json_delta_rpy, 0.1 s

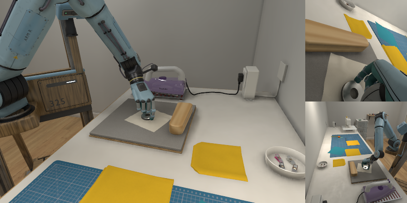R 407 424 33, 1 0 -100, 100 1 1, 32, tips 15 13 124, 15 76 125, 6 45 63, -10 43 56, -22 42 51. Camera 1050 135 412, -82 40 -42, 46 89 -5

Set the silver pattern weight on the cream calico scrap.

{"arm": {"grip": 0.36, "thumb": {"thumb_x": -0.4, "thumb_y": -8.5, "thumb_z": 0.6}, "index": {"index_x": -0.5, "index_y": 9.2, "index_z": 0.5}, "middle": {"middle_x": 0.0, "middle_y": 0.3, "middle_z": 1.3}, "ring": {"ring_x": 0.0, "ring_y": -0.3, "ring_z": 3.6}, "little": {"little_x": 0.0, "little_y": -0.2, "little_z": 3.5}}}
